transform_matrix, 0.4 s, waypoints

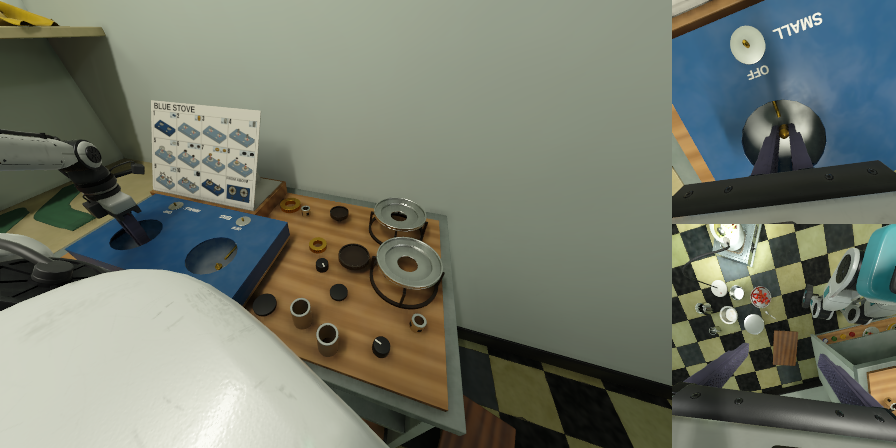R 220 -380 211, 0 0 -100, 0 100 0, 128. L 123 764 57, -1 1 -100, 21 -98 -1, 17. Base. Head 40 41. Camera 134 55 518, 58 48 -66, 64 -76 0
right matrix: -1.000 0.000 0.000 0.220 0.000 1.000 0.000 -0.380 0.000 0.000 -1.000 0.211; gripper: 0.128
left matrix: 0.977 0.211 -0.007 0.123 0.211 -0.977 0.007 0.764 -0.005 -0.009 -1.000 0.057; gripper: 0.017
base: 0.000 0.000 0.000
head: 0.700 0.720

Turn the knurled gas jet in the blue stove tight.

right matrix: -1.000 0.000 0.000 0.220 0.000 1.000 0.000 -0.381 0.000 0.000 -1.000 0.210
left matrix: 0.812 -0.583 0.000 0.123 -0.583 -0.812 0.010 0.764 -0.006 -0.008 -1.000 0.057; gripper: 0.000
